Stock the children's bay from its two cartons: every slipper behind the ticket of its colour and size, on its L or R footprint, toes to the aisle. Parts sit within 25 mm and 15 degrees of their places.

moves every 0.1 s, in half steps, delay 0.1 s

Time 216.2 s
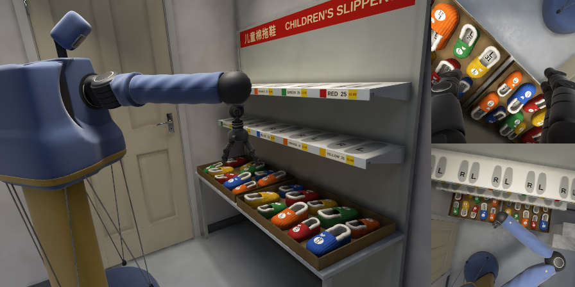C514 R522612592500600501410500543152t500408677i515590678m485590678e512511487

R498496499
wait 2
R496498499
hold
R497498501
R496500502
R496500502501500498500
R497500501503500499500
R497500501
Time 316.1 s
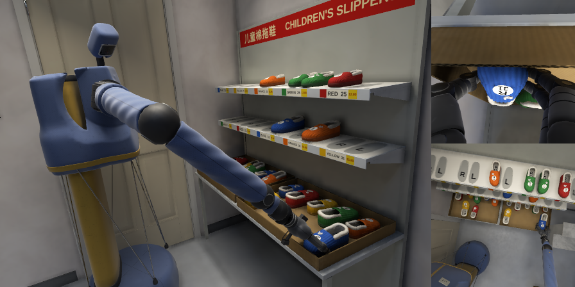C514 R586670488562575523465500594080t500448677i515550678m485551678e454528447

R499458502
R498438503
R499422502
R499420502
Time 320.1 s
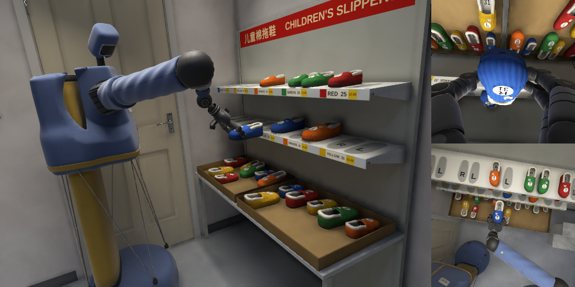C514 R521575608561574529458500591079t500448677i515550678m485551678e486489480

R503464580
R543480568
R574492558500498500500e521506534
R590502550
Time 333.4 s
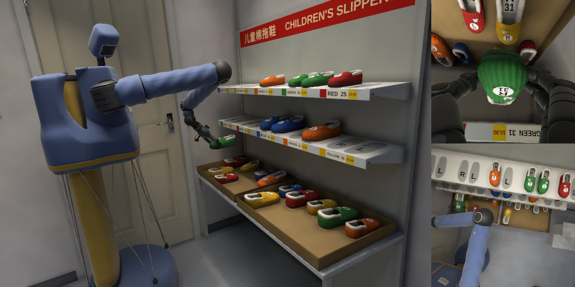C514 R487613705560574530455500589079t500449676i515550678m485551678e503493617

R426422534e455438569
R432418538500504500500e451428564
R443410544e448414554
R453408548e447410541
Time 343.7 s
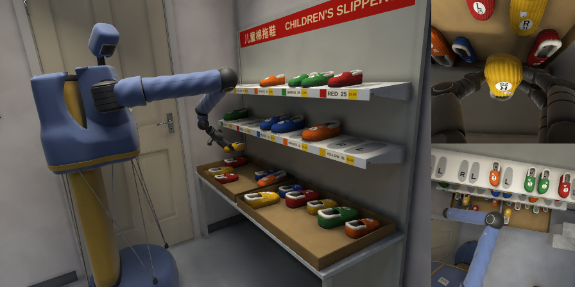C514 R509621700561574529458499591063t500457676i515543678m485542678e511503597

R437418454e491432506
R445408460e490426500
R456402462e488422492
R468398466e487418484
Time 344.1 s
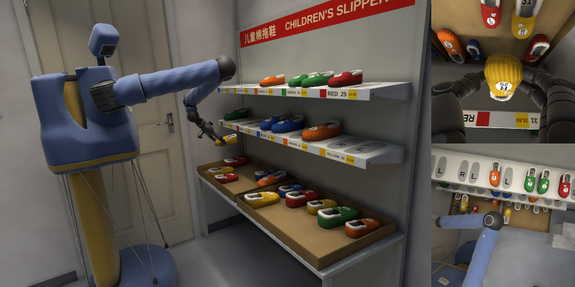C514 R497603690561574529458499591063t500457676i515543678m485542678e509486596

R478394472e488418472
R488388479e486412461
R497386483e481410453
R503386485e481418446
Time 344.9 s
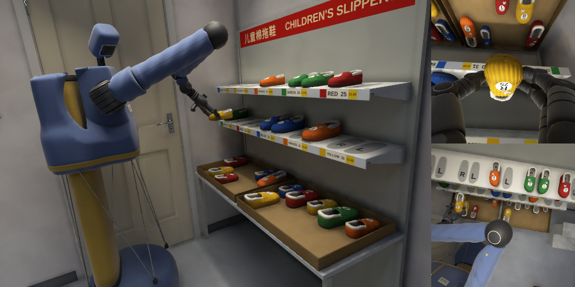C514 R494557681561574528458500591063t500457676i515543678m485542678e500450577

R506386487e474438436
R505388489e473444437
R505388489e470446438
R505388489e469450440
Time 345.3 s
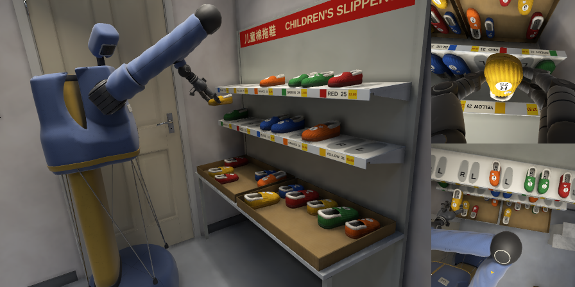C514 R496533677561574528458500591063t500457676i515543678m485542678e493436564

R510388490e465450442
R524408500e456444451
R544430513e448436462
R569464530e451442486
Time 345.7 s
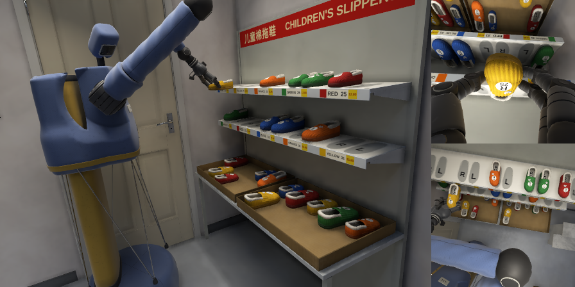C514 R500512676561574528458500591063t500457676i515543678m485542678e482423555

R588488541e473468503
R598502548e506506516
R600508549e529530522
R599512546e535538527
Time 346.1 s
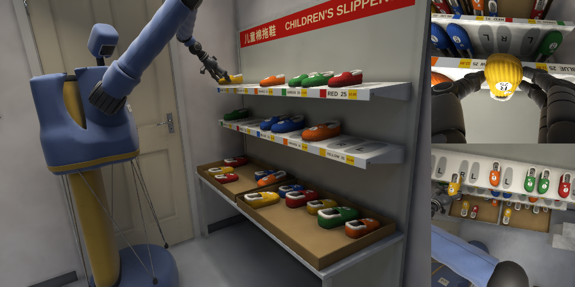C514 R519509685561575527458501591063t500457676i515543678m485542678e481421559

R595512546e533538530
R578514542e530538528
R564516534e526534525
R542518524
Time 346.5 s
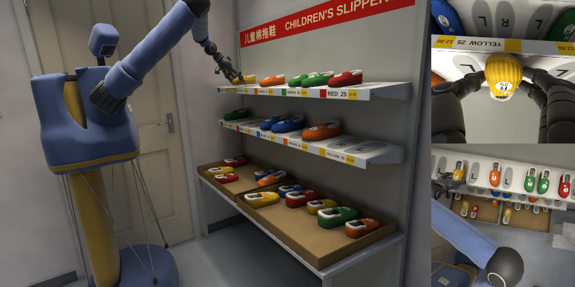C514 R539512694560575527459500591063t500457676i515543678m485542678e486427565

R521518515
R505512506
hold
hold
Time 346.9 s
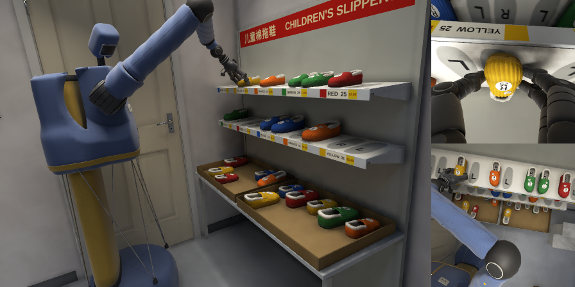C514 R544515696561574528458500591063t500457676i515543678m485542678e488429567

hold
R498500503t500514497i500488498m500488498
Rt500505500i500496500m500496500
Rt500499500i500501500m500501500
Rt500498500i500503500m500502500
Rt500497500i500504500m500504500
hold
Ri500503500
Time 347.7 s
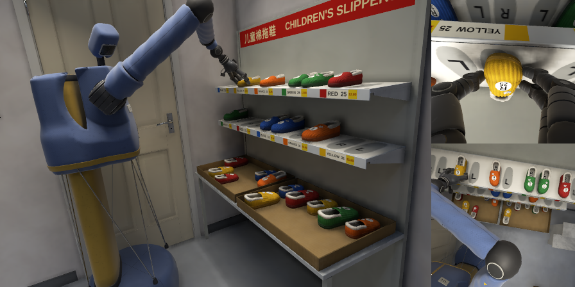C514 R544515696561574528458500591070t500453677i515545678m485546678e488429567

Ri500504500
R494500501
R482498495i500504501
R465496488i500504501
R439492475e489486478
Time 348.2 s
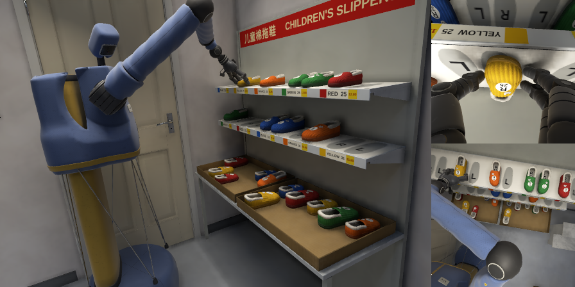C514 R541515695561574528458500591072t500453677i515549678m485546678e487429565

R419490466e483478471
R411490460t500499500i500498500e483478469
R415500461499500502500i500497500e485482473
R439530468
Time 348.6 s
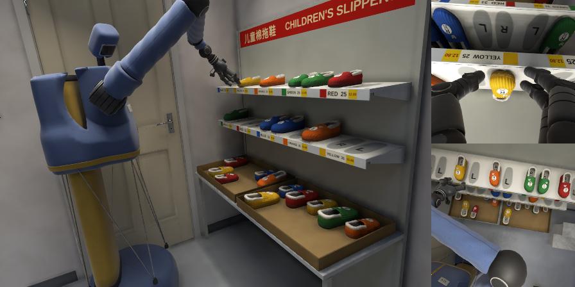C514 R524514686561574529458500591072t500452677i515549679m485546678e483423559

R467558475
R489584480
R500600483e535546505
R503604485499500502500e538550509
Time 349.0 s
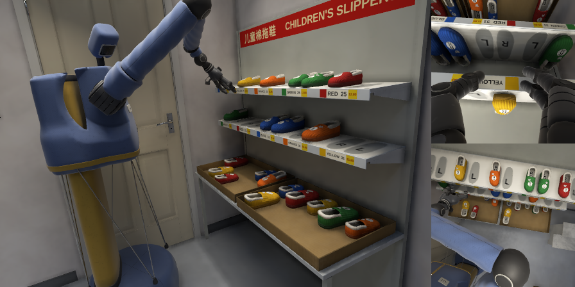C514 R521531681561574528458500591072t500452677i515547679m485546678e488430559

R500602486e540556508
R501602484e540562506
R504604483e539564503
R504606483499500502500e540568506
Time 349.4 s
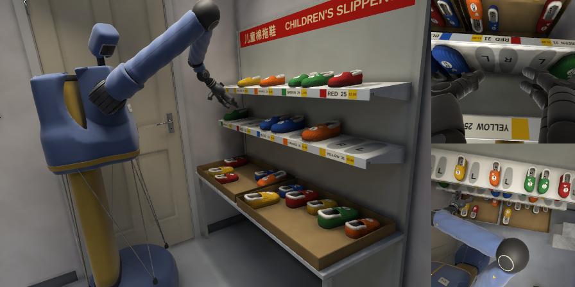C514 R522554678560575528458500591072t500452677i515547679m485546678e496441561

R504604483e539570507
R503604485e537572506
R503602485e535574502
R506602485e533578501
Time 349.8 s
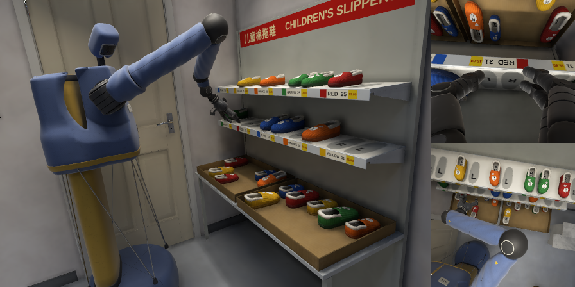C514 R523577674560575527458500591072t500452677i515547679m485546678e503456564

R507602486e533580498
R514602487499500502500e531582494
R518602491e528584490
R526602494e525582493
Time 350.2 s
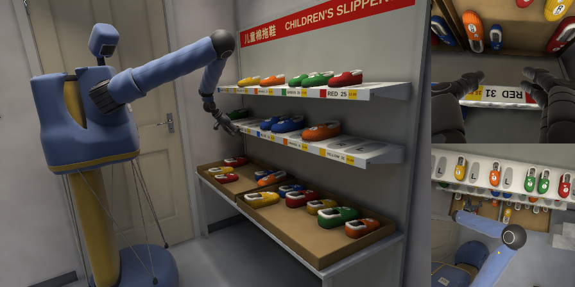C514 R527600672559576527458500591072t500452677i515547679m485546678e509472565

R534598497e521580490
R540592501e519580486
R547590503e516580487
R554586506500498500500e512572489
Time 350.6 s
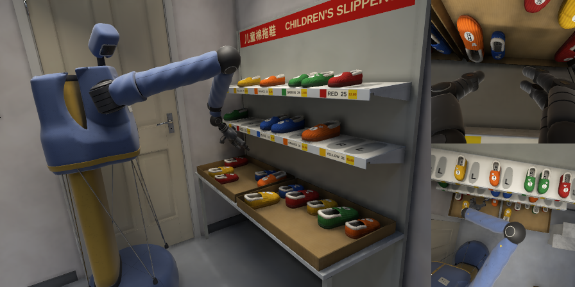C514 R536621671559576527459500591072t500452677i515547679m485546678e513489564

R561584510e509568497
R565578515e510584490
R563576514e510604475
R563574512502500501500e508614464
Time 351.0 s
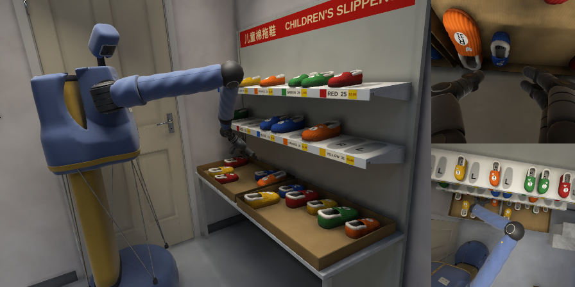C514 R550640674559576526458501591072t500452677i515547679m485546678e515506563

R559568509e501596477
R545550509e501556496
R526528511501498498500
R512510508
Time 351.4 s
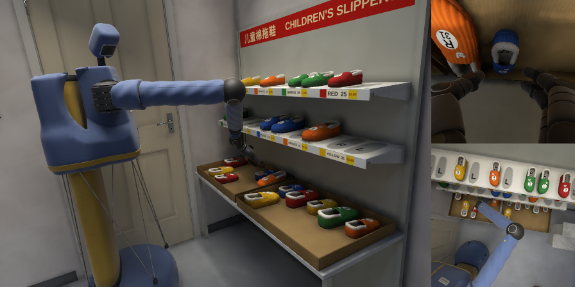C514 R561652675558577526458500591072t500452677i515547679m485546678e515520562

hold
hold
hold
hold
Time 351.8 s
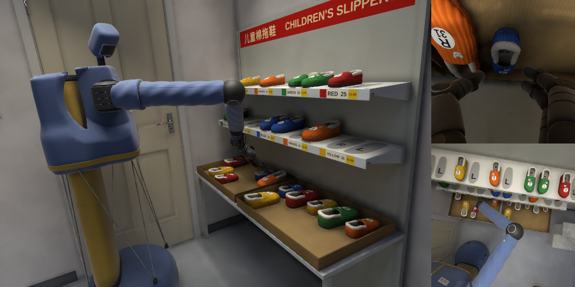C514 R561652675559577527458500591072t500452677i515547679m485546678e515520561

hold
hold
R499496502
hold
R499496502
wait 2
R496512502t500497500i500502500m500503500
R498532503
R499554502500502500500t500498500e498538518
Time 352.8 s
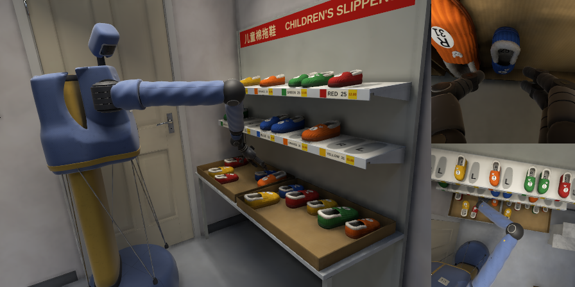C514 R561654676558577527458500591074t500451677i515548679m485547678e515523562

R498566499
R497556501
R496540499500500500500e494548498
R497516501e496534492
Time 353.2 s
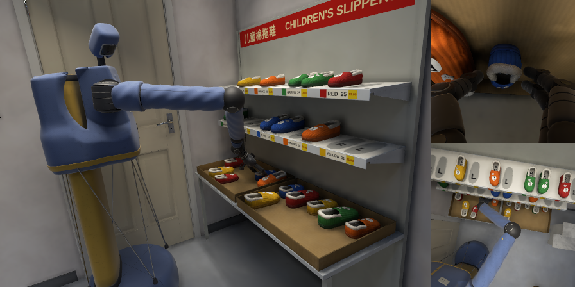C514 R561667676559577526459500591076t500450677i515549679m485549678e514532565

R497506498
hold
hold
Rt500508500i500492500m500492500
Rt500512500i500488500m500488500
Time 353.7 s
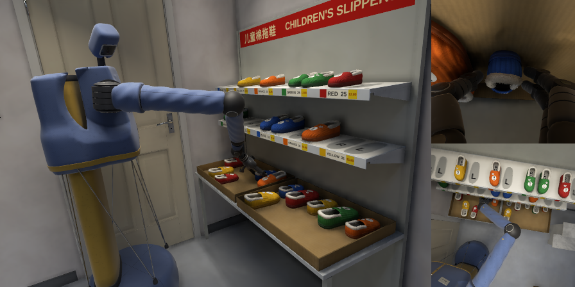C514 R561669676558577526459500591076t500450677i515549679m485549678e514533564

Rt500512500i500488500m500488500
Rt500512500i500487500m500488500
Rt500501500i500499499m500497500
Rt500507498i500495498m500496499
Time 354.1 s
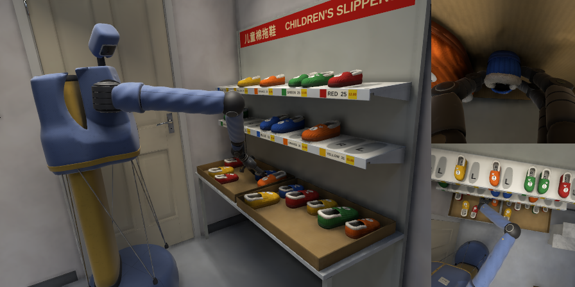C514 R561669676558577526459500591057t500459677i515539679m485538679e514533564

R499498502t500514496i500490497m500491497
Rt500520495i500485497m500487497
R499490502i500485497m500486497
R499478502i500484497
R499458502m500485497
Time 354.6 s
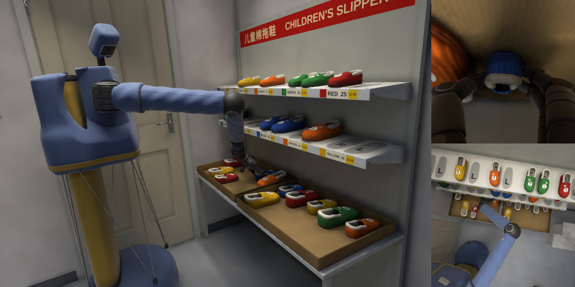C514 R561668676558577526459500591055t500461676i515539678m485538678e514532563

R497438501e505466486
R498426499e504454491
R499424502
R499434502
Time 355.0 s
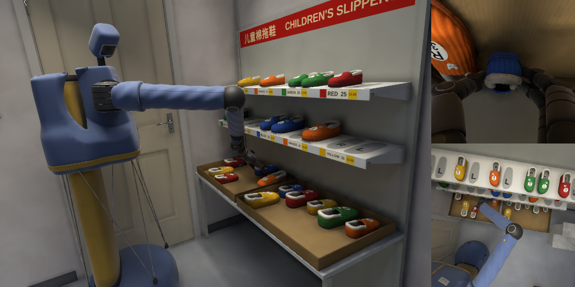C514 R561655676559577527459500591054t500461676i515538678m485538678e515523560

R499450502
R499470502
hold
hold
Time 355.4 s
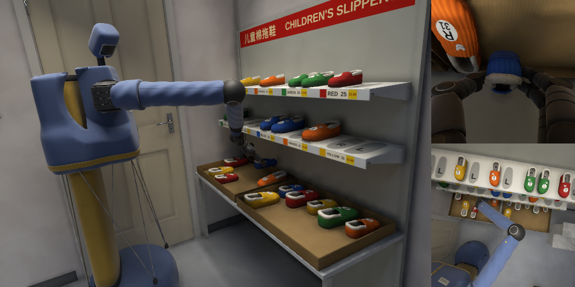C514 R561646676558577526459500591054t500461676i515538678m485538678e515520558

hold
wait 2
R498496499
hold
hold
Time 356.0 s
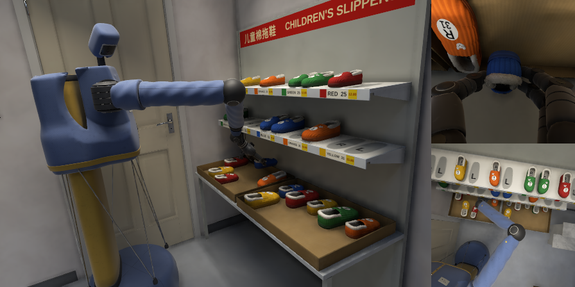C514 R561646676558577526459500591054t500461676i515538678m485538678e515520558

R497498501
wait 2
R493496495500494500500
R488496489500488500500e500490476
R480496479500478500500e501480457
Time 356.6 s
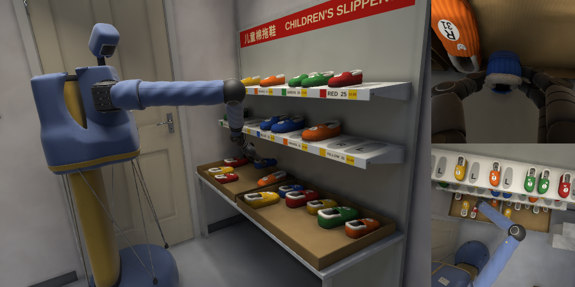C514 R560646674557577529455500589054t500461676i515538678m485538678e515519556

R472498473500470500500
R468498468500466500500e494498421
R468496468502462501500e488516402
R468498466502460501500e484514407
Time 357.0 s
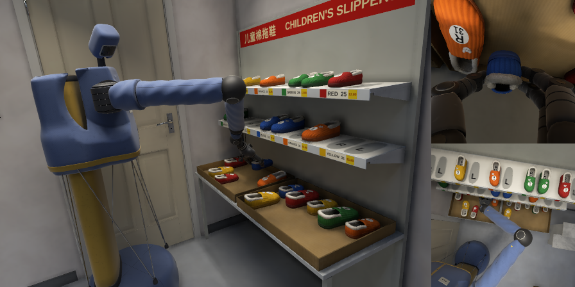C514 R554646668549577541435500576054t500461676i515538678m485538678e514517540

R468498466502460501500e484506418
R467498467500460500500e479524418
R467498467500462500500e478526419
R468500466502462501500e481510433
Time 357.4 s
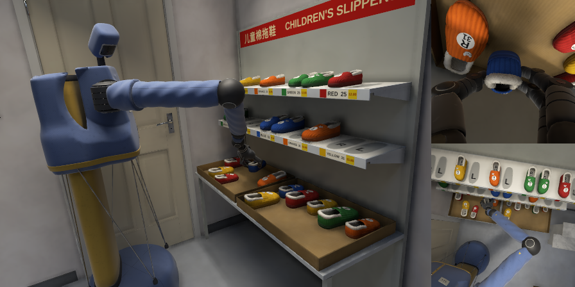C514 R547647661535577553416501554054t500461676i515538678m485538678e510520523

R471496468502462501500e483500447
R468498468502460501500e479516442
R468496468502462501500e480516448
R471498465500462500500e483504457
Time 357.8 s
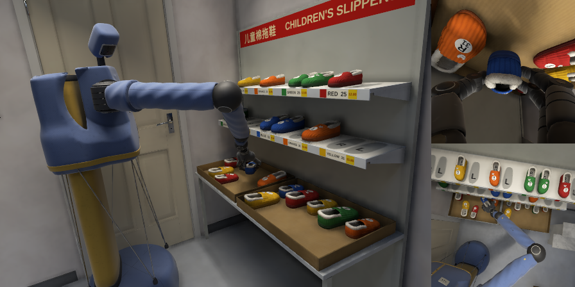C514 R540647654518577561404500528054t500461676i515538678m485538678e506521511

R471498468500462500500e489494473
R470498470500462500500e494486484
R470498470499462502500
R470496470499462502500e497494491
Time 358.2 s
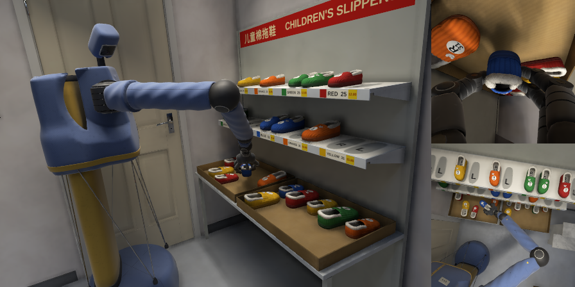C514 R534647647501577564400501500054t500461676i515538678m485538678e504518507

R470496470499462502500e493510485
R468498468499462502500
R470500470502464501500
R472508473502466501500
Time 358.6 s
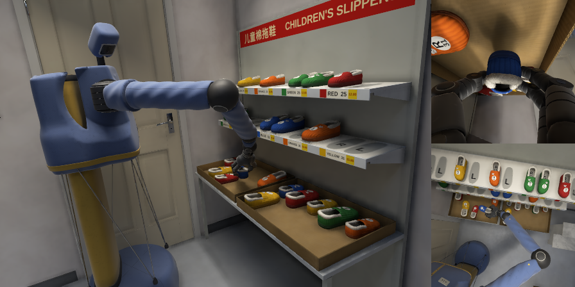C514 R527647640483577562404500473054t500461676i515538678m485538678e503517504

R476520479499472502500e505514513
R485548487497480501500e503544514
R488574492500488500500e505560521
R493578495
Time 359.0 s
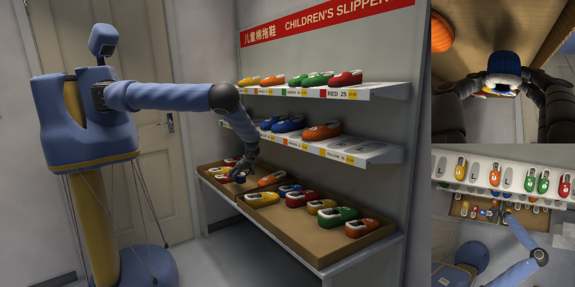C514 R523657637472577558410500457054t500461676i515538678m485538678e504524508

R498564499
R497546501
R497530501
R500512500
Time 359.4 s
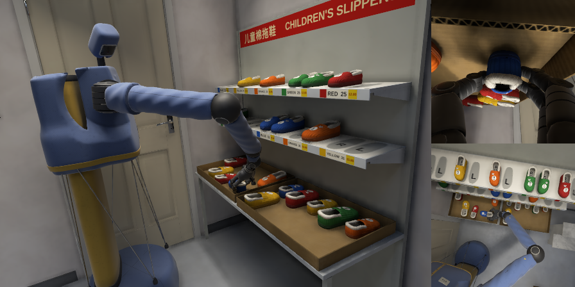C514 R523669637472576558410500457054t500461676i515538678m485538678e504531511

hold
R498498499498500499500
hold
Rt500514497i500489498m500489498
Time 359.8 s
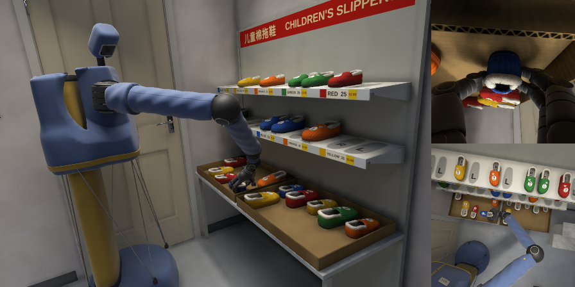C514 R523669636473577558410500457056t500460677i515539678m485539678e505531511

Rt500505499i500496499m500496499
Rt500499500i500501500m500501500
R499498502t500498500i500502500m500502500
Rt500497500i500503500m500503500
Rt500496500i500504500m500504500
Rt500488500i500512500m500512500
Rt500487500i500513500m500513500
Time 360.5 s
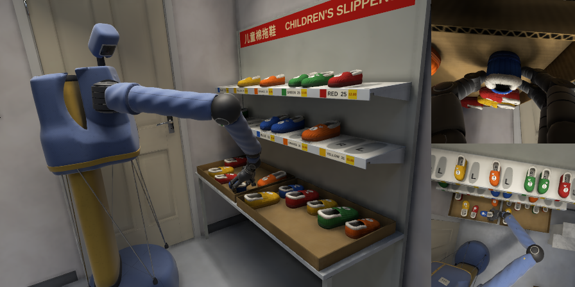C514 R523669636473577558410500457067t500454677i515545678m485544678e505531511

Ri500510500
hold
Ri500501500
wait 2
R497496505494500498500
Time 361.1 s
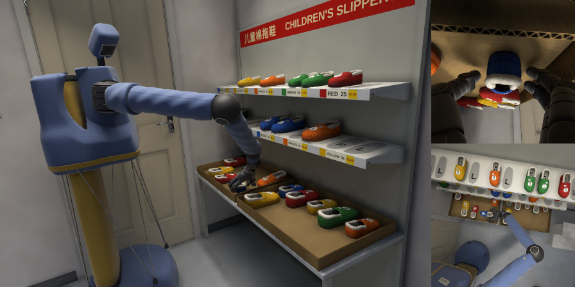C514 R523669636473577558410500457087t500445677i515554678m485554678e505531511

R494492508489500495500
R493488514482500490500
R490486518475500487500
R488486521469500486500e528454573
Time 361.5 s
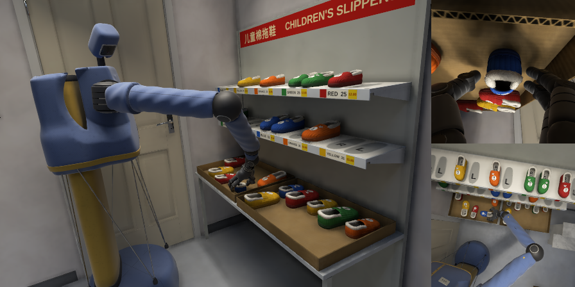C514 R523668638477583550410500457087t500445677i515554678m485554678e507526517

R490486522465500483500e529454585
R489488524465500483500e524472585
R487492523464500485500e521490590
R488492521463500484500e521490604
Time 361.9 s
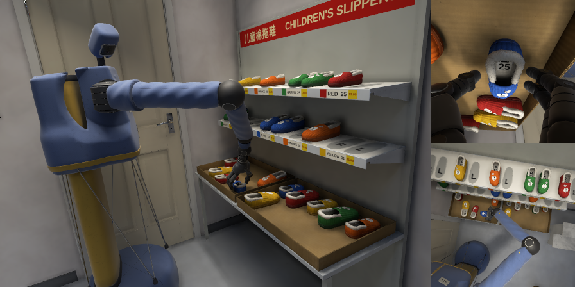C514 R521667642487595529409500458087t500445677i515554678m485554678e512519534

R489494524464498482500e519482620
R486498524465498483500e514476631
R487496525464500485500e508472647
R489498524463500484500e499478653
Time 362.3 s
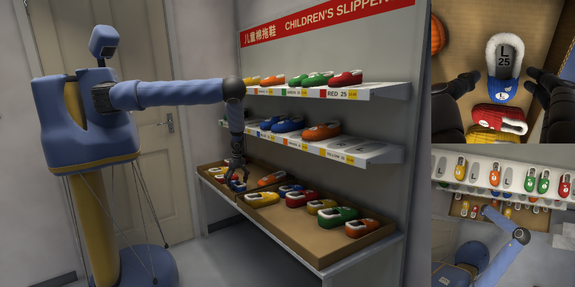C514 R519666646498600504410500457087t500445677i515554678m485554678e515514560

R488506521464500482500
R489506524464500482500
R487510523465500483500e477516654
R487510523465500483500
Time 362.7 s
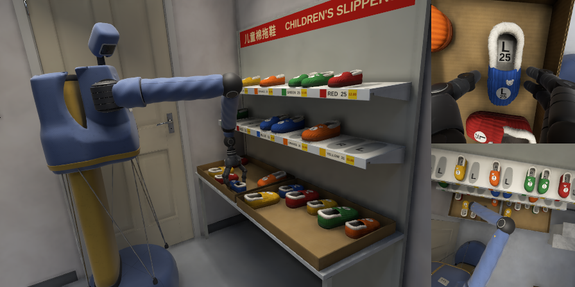C514 R517668650510597479409500458087t500445677i515554678m485554678e513514590

R487510523465500483500
R488510521469500486500
R490510518475500487500
R492506512482500490500
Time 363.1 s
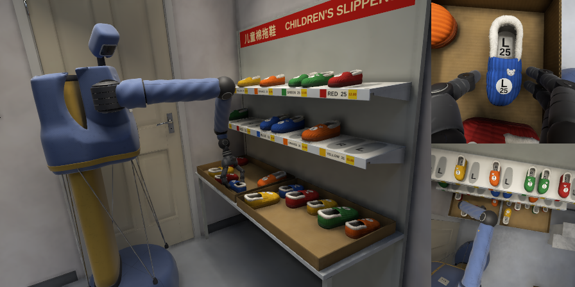C514 R515670654519589458409500458087t500445677i515554678m485554678e505520615

R494502505489500495500
R498500503
R498498503498500499500
hold
